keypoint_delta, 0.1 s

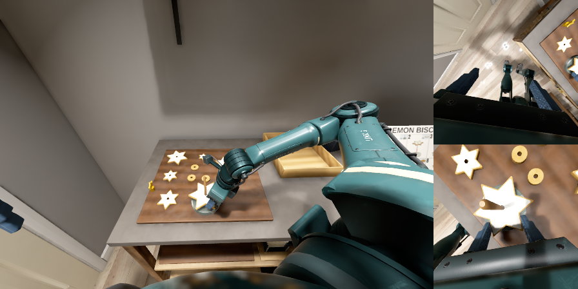R -8 453 300, -30 94 16, 47 0 88, 63. L -358 223 72, 0 100 0, 84 0 54, 110. Base. Head -32 36. Camera 514, 0 59 81, 100 0 0

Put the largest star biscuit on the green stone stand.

R500510500502500504498500496 L500501500 B500500500 E501500
